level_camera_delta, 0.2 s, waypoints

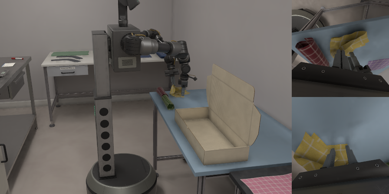R 286 753 2167, -6 100 0, -4 0 -100, 33. L 222 704 2261, 14 92 -36, 96 -21 -17, 2. Base. Camera 776, 0 34 94, 100 1 0

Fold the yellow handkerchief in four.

R500501500 L500500500500500500498 B500500500
